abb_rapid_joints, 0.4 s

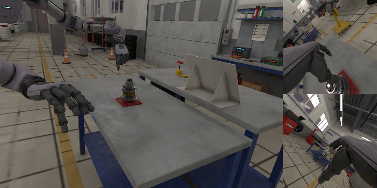R joints -8 2 120 145 36 -149, 537 -239 259, 66 -27 -70, 68 -19 71, 96, tips 15 -12 123, 26 105 124, 5 106 125, -16 106 122, -40 102 103. L joints -4 67 104 95 -68 -53, 420 451 252, 0 1 -100, -48 88 0, 47, tips 15 -4 124, 24 -88 126, 5 -43 74, -11 -40 66, -27 -37 60. Torso joints 593. Base. Camera 768 -604 484, -17 92 -34, 98 20 7
T_ROB_R: MoveAbsJ [-8.0,1.8,119.9,145.2,36.0,-149.3], vmax, fine, tool0;
T_ROB_R: g_MoveTo 96.0;
T_ROB_R: Set_thumb [15.0,-12.0,123.1];
T_ROB_R: Set_index [25.9,105.4,124.4];
T_ROB_R: Set_middle [5.0,106.2,125.3];
T_ROB_R: Set_ring [-16.1,106.2,121.7];
T_ROB_R: Set_little [-39.7,102.0,103.2];
T_ROB_L: MoveAbsJ [-3.8,66.8,104.5,95.0,-67.9,-53.3], vmax, fine, tool0;
T_ROB_L: g_MoveTo 46.8;
T_ROB_L: Set_thumb [14.9,-4.1,124.3];
T_ROB_L: Set_index [24.3,-88.4,125.5];
T_ROB_L: Set_middle [5.0,-43.2,74.4];
T_ROB_L: Set_ring [-11.3,-40.4,65.9];
T_ROB_L: Set_little [-27.0,-37.4,59.7];
Set_torso [593.5];
Set_base [0.0,0.0,0.0];

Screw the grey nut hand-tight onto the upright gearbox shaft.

Stop;
